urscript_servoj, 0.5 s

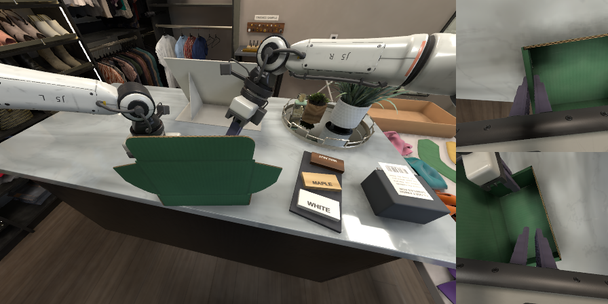R joints 108 22 -104 82 -52 69 -10, 477 13 116, -12 41 -90, 87 -39 -30, 14. L joints 118 37 -125 107 -73 68 60, 443 183 28, 1 0 -100, 1 -100 0, 9. Torso joints 381. Base. Head 0 45. Camera 151 0 433, 71 0 -70, 0 -100 0
servoj([1.8787, 0.3762, -1.8218, 1.4344, -0.9142, 1.1966, -0.1734]) # right
rq_move(228) # right
servoj([2.0521, 0.6442, -2.1859, 1.8619, -1.2779, 1.1818, 1.0536]) # left
rq_move(237) # left
set_torso([0.381])
set_base([0.000, 0.000, 0.0000])
set_head([0.0013, 0.7786])

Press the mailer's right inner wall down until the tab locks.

servoj([1.6761, 0.2967, -1.6511, 1.2266, -0.8521, 1.2352, -0.8389]) # right
rq_move(240) # right
servoj([2.0434, 0.6427, -2.1888, 1.8588, -1.2815, 1.1754, 1.0485]) # left
rq_move(239) # left
set_base([0.000, 0.000, 0.0002])
